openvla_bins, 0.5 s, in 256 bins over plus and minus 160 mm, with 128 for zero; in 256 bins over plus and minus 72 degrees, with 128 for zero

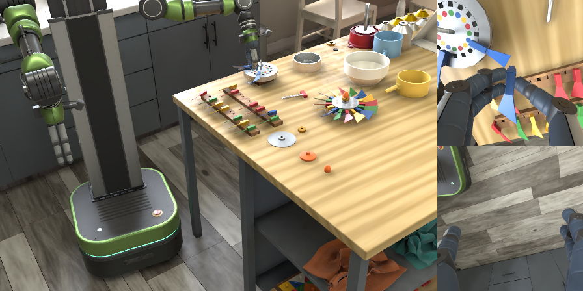R -435 -2 1401, 6 82 57, 35 52 -78, 126, tips 0 -75 146, 12 74 147, -12 74 147. L 139 -324 2002, 15 78 61, 17 59 -79, 7, tips 0 13 145, 12 -12 146, -12 -12 146. Base. Camera 1810, -6 -82 -56

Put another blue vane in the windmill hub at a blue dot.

129 128 128 128 128 128 255 128 128 128 128 128 128 128 128 128 173 96 169 143 180 159 0 128 128 128 128 128 128 128 128 128 128 128 128
